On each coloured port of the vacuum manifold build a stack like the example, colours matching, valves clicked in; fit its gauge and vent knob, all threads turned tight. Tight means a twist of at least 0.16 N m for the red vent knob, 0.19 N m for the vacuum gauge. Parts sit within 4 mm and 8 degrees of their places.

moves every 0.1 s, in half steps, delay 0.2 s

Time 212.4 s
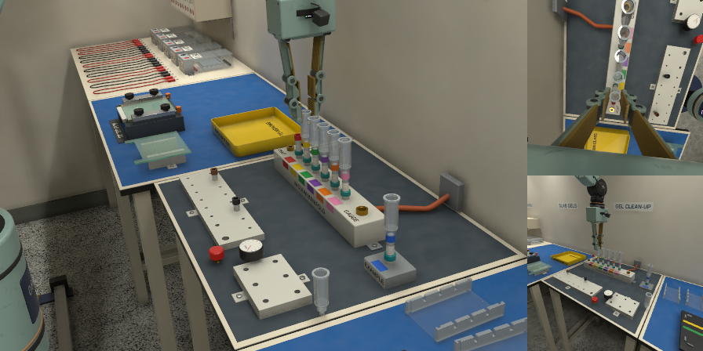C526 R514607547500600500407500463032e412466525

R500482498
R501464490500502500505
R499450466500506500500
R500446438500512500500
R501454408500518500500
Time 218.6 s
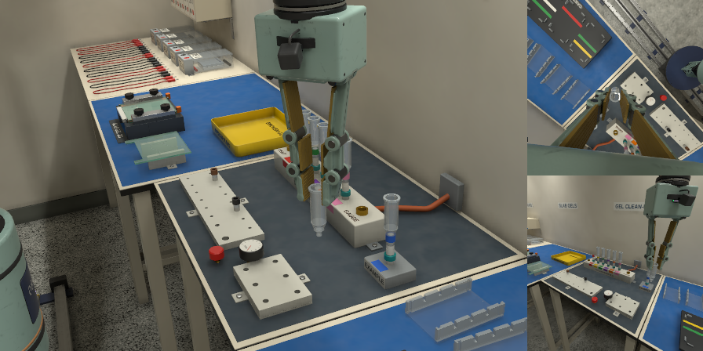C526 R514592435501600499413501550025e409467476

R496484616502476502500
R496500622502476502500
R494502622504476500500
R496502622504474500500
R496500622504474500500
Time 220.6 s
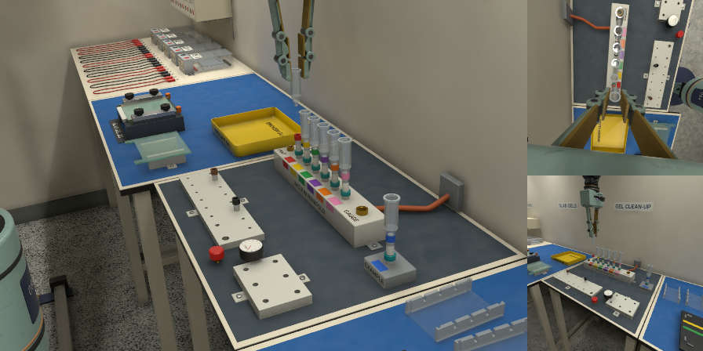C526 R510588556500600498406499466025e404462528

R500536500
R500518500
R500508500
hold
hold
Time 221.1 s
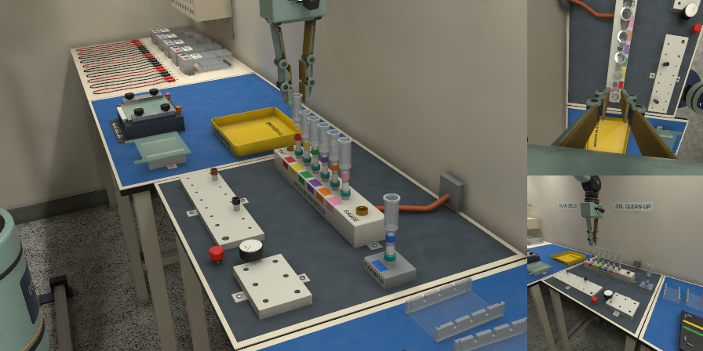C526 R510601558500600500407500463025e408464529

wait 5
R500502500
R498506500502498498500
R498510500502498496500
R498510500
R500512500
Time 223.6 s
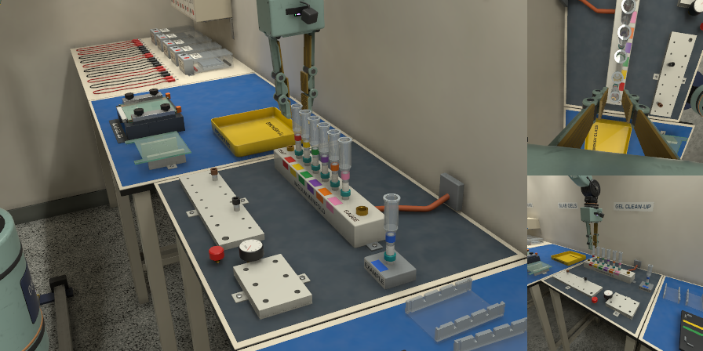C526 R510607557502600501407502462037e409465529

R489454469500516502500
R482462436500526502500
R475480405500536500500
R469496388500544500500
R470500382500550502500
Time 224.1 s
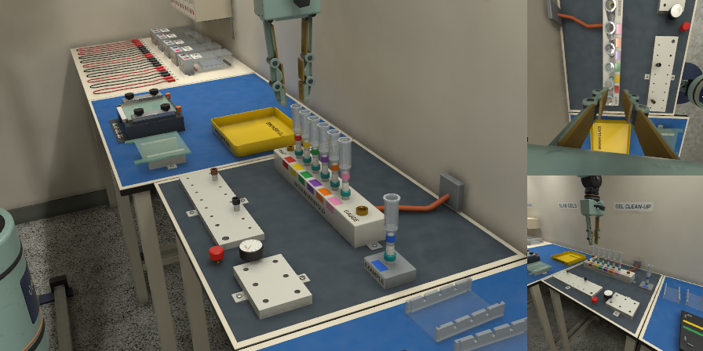C526 R507597548502600501403502476037e403461525

R470500382500554504500
R468500382498558504500
R468502382496562502500
R470500382496562502500
R468500382498564504500
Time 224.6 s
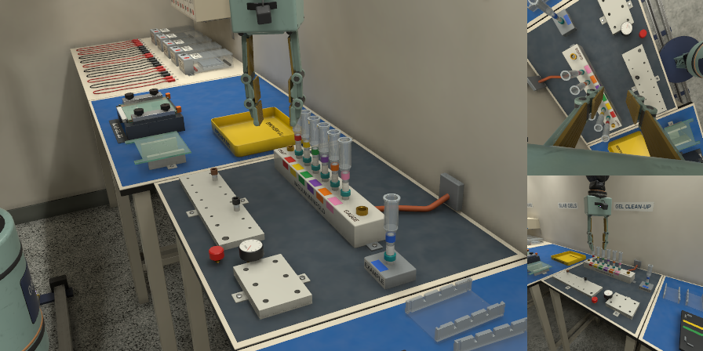C526 R498597516501600502404501527059e394456510

R468502382498564504500
R470502382496562504500
R470502382494560503500
R472528399494558503500
R479568428496556502500
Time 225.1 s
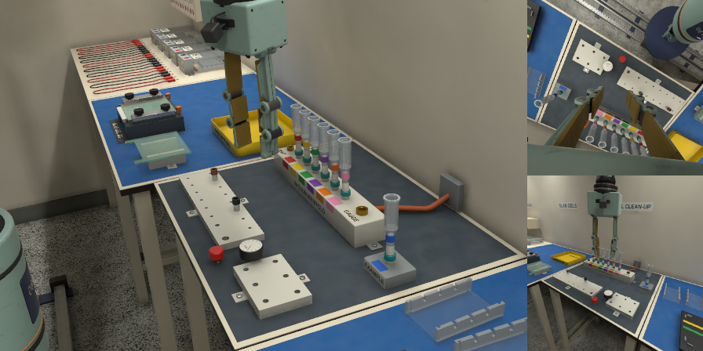C526 R488597480501600502440499580059e387453496

R492598459496550502500
R496606481494542501500
R498600496494534501500
R500584502496524502500
R502562502498514500500
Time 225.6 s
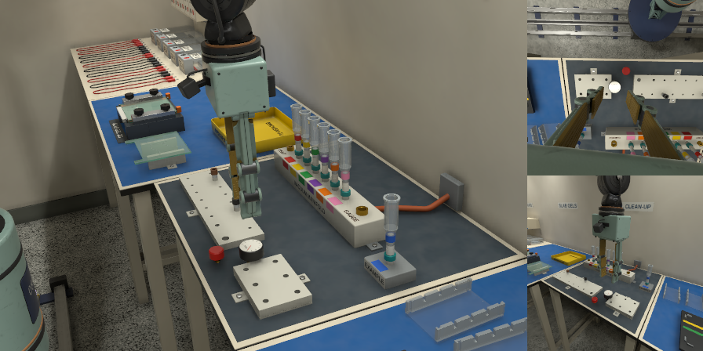C526 R485621469500600501481499598059e399459490

R500542500498506498500
R500526500
R502512500
R500504500500502500500
hold
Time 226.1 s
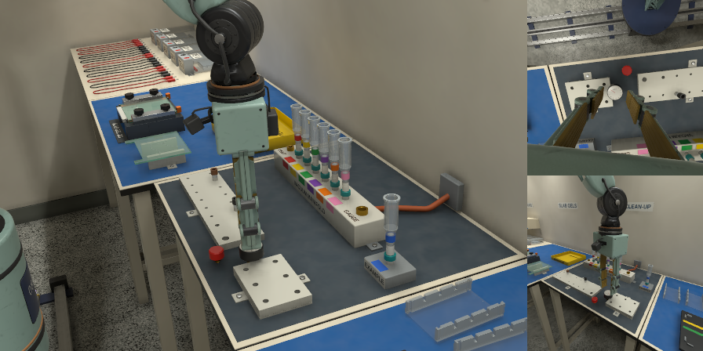C526 R485632470500600500487500599059e405462488

hold
hold
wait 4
R500510500
R502522500500498500500
R502530500
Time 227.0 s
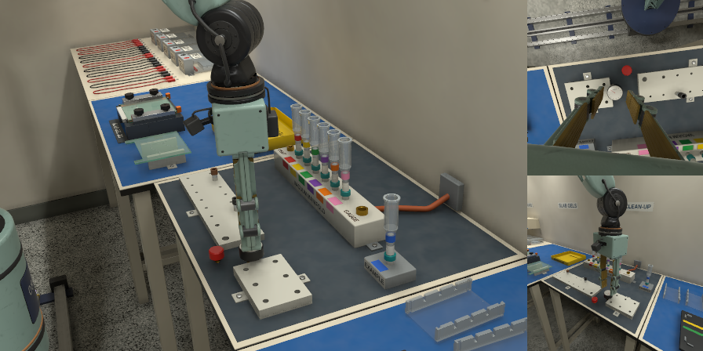C526 R485632470500600500488500599059e406463488

R500530500
R500524500
R500518500
R498508500
hold
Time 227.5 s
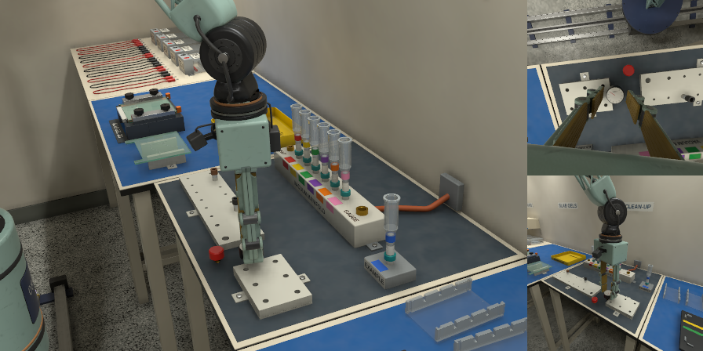C526 R486639470500600500487500599059e411466487

R500500500
R500500500500500498479
hold
R500500500500500500500
hold
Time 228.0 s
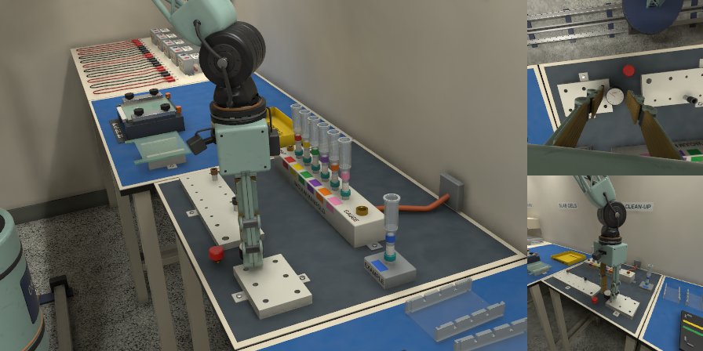C526 R485640470500600500487500599059e411465487

hold
hold
R500500500500500500494
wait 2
R500482500
R500460500500502500500
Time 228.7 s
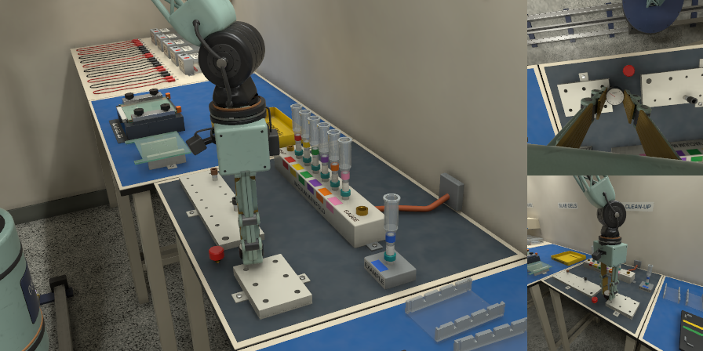C526 R485640470500600500487500599042e411465487

R500430500500506500500
R500412500500510500500
R500392500500514502500
R508384503500518502500
R529396513502522502500
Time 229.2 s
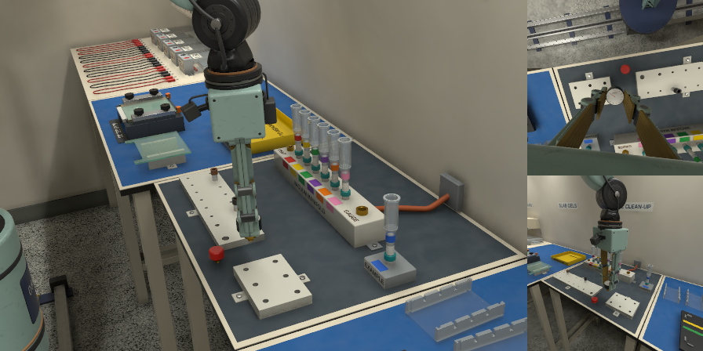C526 R485620470501600500495500600042e397458490

R556418524502526502500
R589456535500526502500
R610488545500526500500
R620506550500526498500
R620504550500524496500
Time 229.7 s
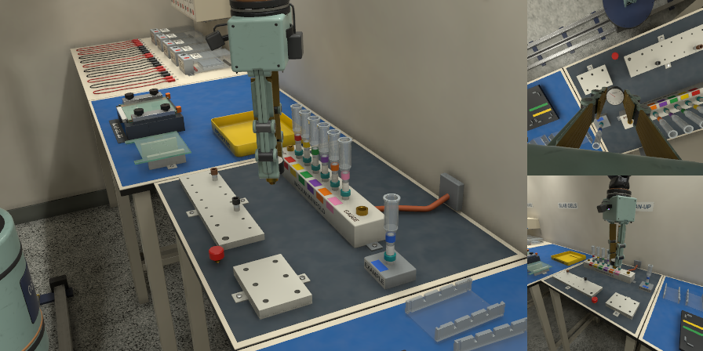C526 R503601477499600499518501598042e402460494

R618502550501520494500
R614510548503516494500
R591538537502510496500
R564568524
R533580513501502494500
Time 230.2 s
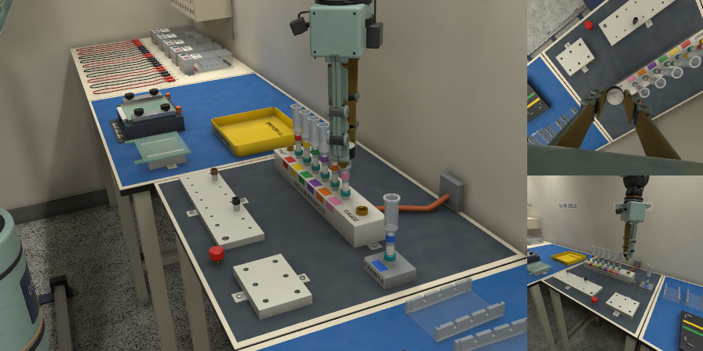C526 R531603488499600499534501594042e421471498

R510576505
R500558500
R500540500
R500520500
hold
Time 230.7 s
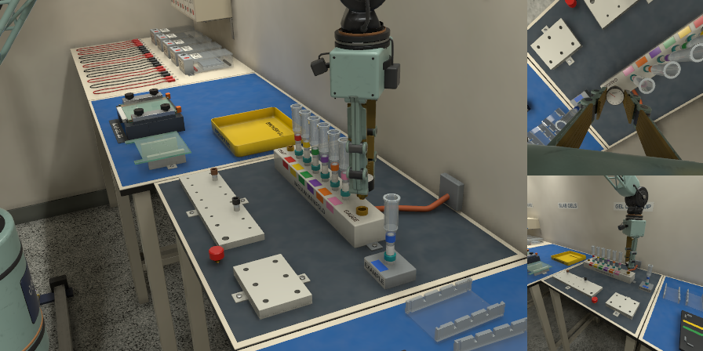C526 R537621490501600500536500593042e433480499

R498502500
hold
hold
hold
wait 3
R502506500502500500500
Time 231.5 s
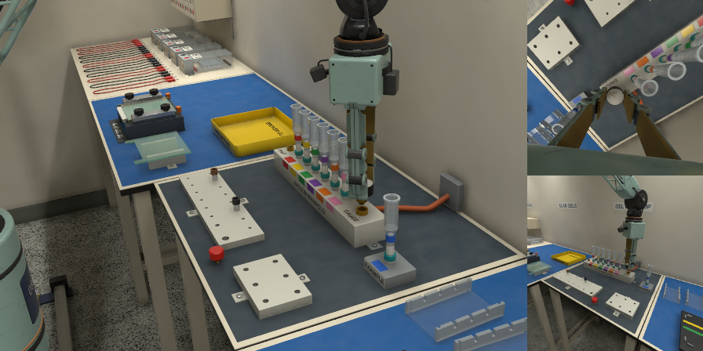C526 R537623490501600499536500593042e433480499

R502514498
R502516498
R500514500
R500508500
R500506500500506500500
R500504500500534500500
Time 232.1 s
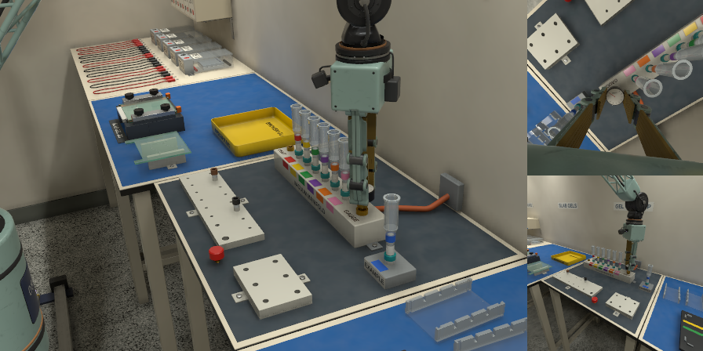C526 R537626490500600500536499593042e435482498

R500504500500564500500
R500504500500578500500
R502504500500580500500
R502504500500580500500
R502504500500580500500
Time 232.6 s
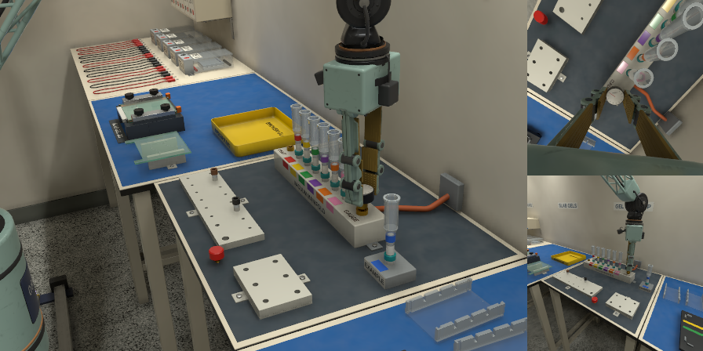C526 R537626490501600500575500566041e435482498

R502504500500580500500
R502504500500580500500
R502504500500580500500
R502504500500580500500
R502502500500570500500
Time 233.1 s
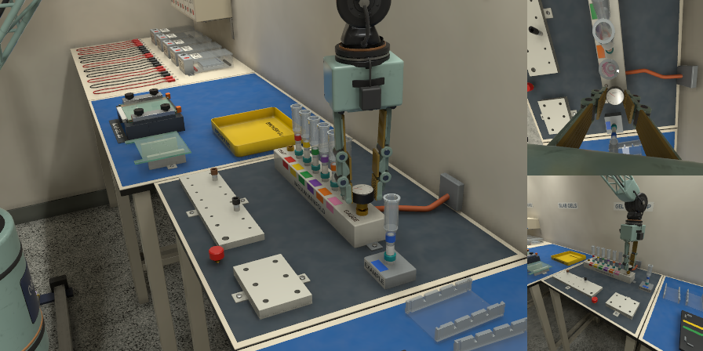C526 R537626490500600500600500504041e435482498

R502498500500540500500
R502496500
R502496500500502500500
hold
hold
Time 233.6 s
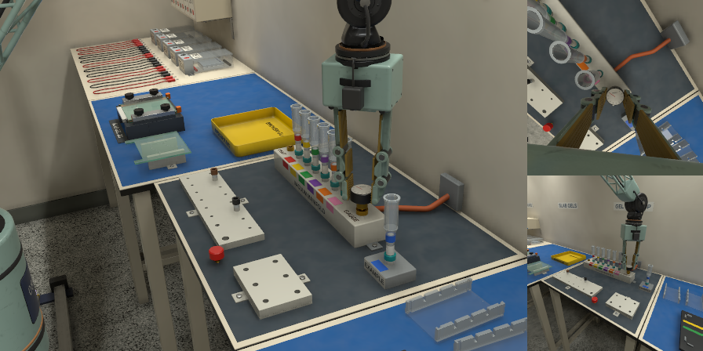C526 R537626490500600500591500458041e435482498

R502498500500502500510
R502500500500498500509
R502500500500470500500
R500500500500438500500
R498500500500422500500
R498500500500420500500
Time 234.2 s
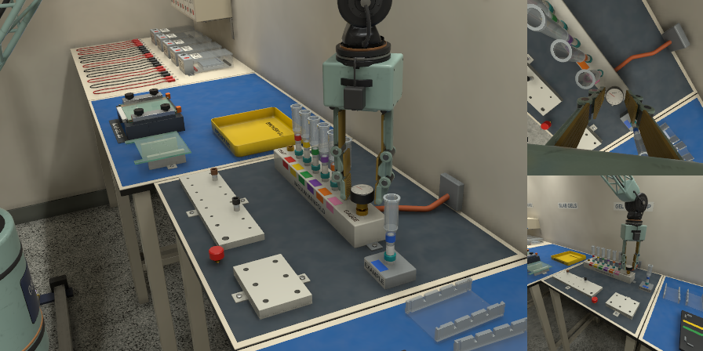C526 R537626490500600500594500466052e435482498

R500500500500420500500
R500500500500422500500
R500500500500422500500
R500500500500420500500
R500500500500420500500
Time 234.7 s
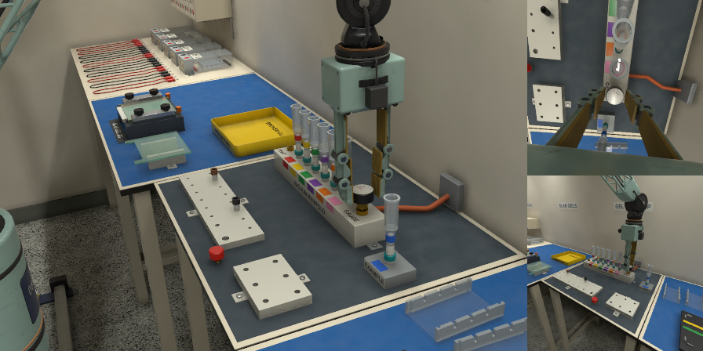C526 R537626490501600500588500547051e435482498

R500500500500422500500
R500500500500432500487
R500500498500460500500
R500500498500496500500
R500500500500538500500
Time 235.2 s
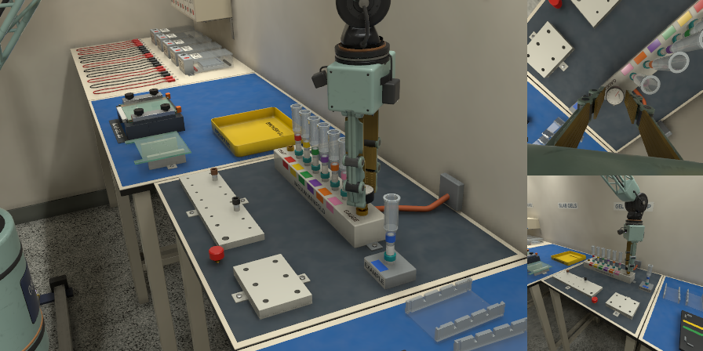C526 R537626490501600500541499591051e435482498

R500500500500568500500
R500500500500578500500
R500500500500580500494
R500500500500580500500
R500500500500578500500
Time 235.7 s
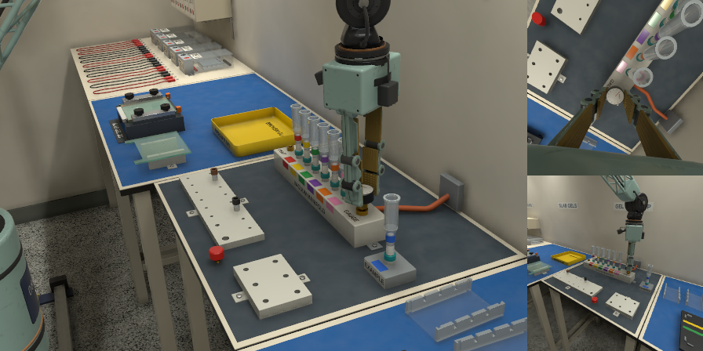C526 R537626490501600500571499570042e435482498

R502500500500578500500
R502500500500578500500
R502500500500578500500
R502500500500578500500
R502500500500564500510
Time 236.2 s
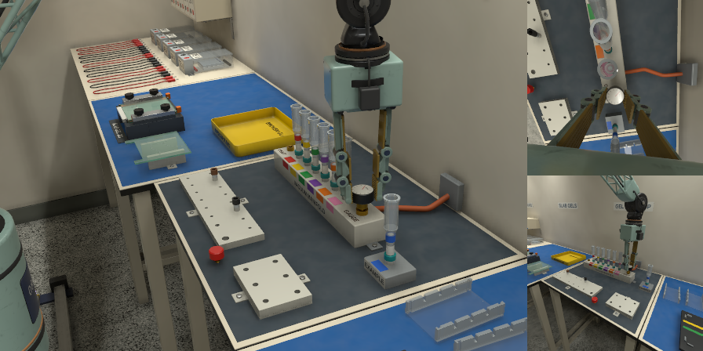C526 R537626490500600499600500494042e435482498

R502500500500534500509
R502500500500496500500
R502500500500454500500
R500500500500428500500
R500500500500420500500
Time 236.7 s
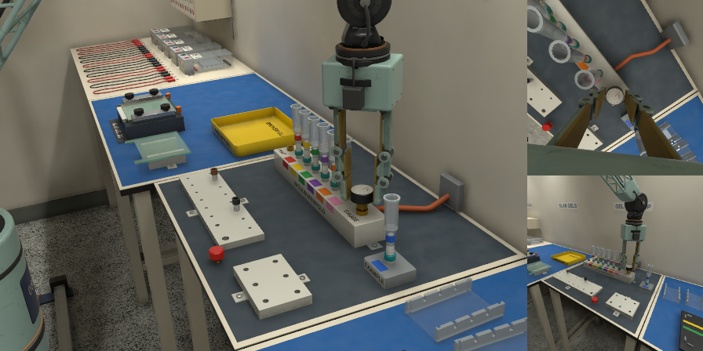C526 R537626490500600499592500461051e435482498

R500500500500420500500
R500500500500422500500
R498500500500422500500
R500500500500422500500
R500500500500422500500
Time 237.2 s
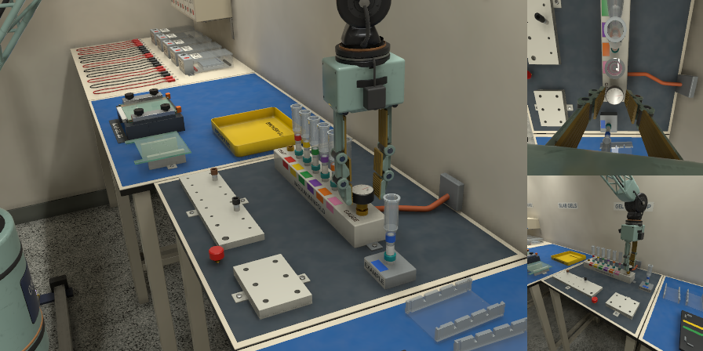C526 R537626490501600500595499532051e435482498

R500500500500422500500
R500500500500422500486
R500500500500442500500
R500500500500472500500
R500500500500514500500
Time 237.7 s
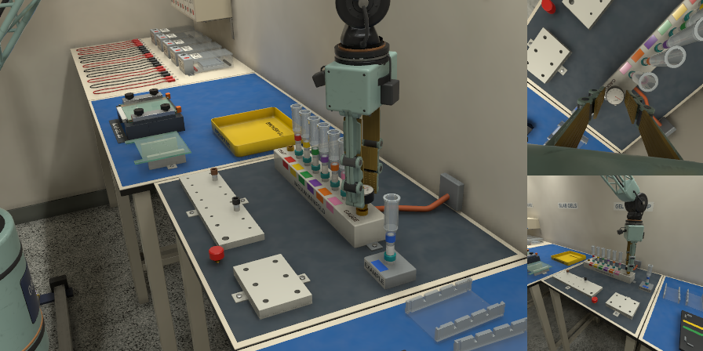C526 R537626490501600500547499588051e435482498

R500500500500554500500
R500500500500574500500
R500500500500580500493
R500500500500580500504
R500500500500578500500
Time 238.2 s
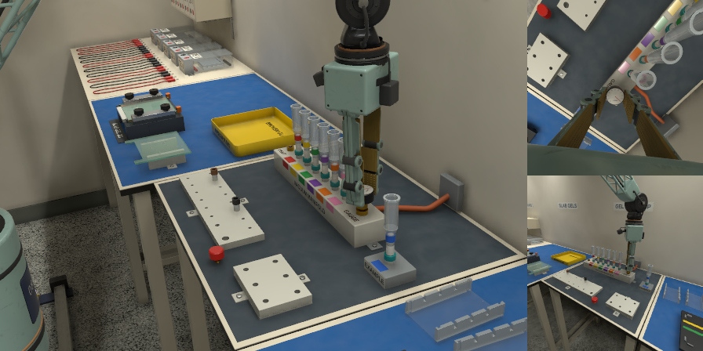C526 R537626490501600500565499576042e435481498

R500500500500578500500
R502500500500578500500
R502500500502578500500
R502500500502578500500
R502500500500576500500
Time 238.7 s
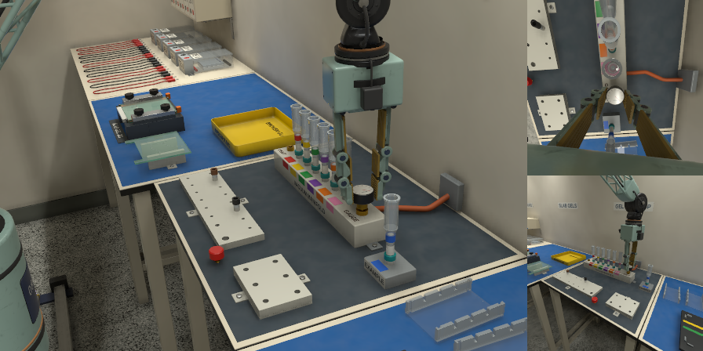C526 R537626490500600499600500503042e435482498

R502500500500552500500
hold
R502500500500502500500
hold
hold
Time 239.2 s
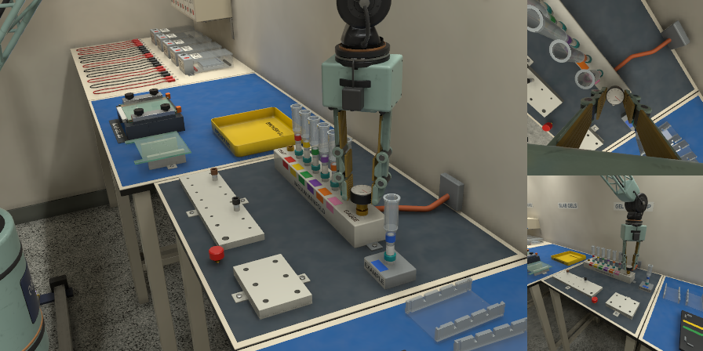C526 R537626490500600500591500458042e435482498

R500500500500500500500
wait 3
R500500500500500500510
R502500500500500500508
R502500500500496500500
R500500500500468500500
R500500500500436500500
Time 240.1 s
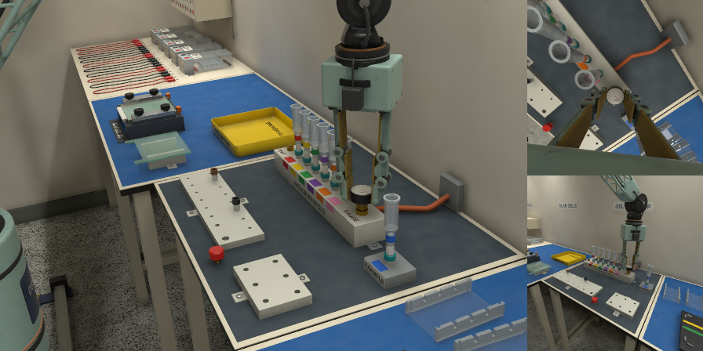C526 R537626490500600499591500458050e435482498

R500500500500424500500
R500500500500422500500
R500500500500422500500
R500500500500422500500
R500500500500422500500
